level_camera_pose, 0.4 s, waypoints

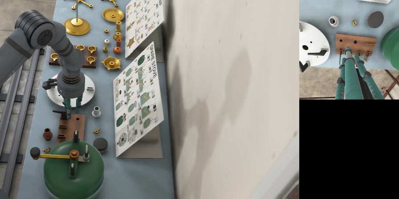R -128 1278 991, 0 100 1, 78 1 -63, 36. Camera 1391, 11 76 65, 99 -15 0
R468819498500600501578501437036

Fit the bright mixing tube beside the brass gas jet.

R489819513501600501578500437036
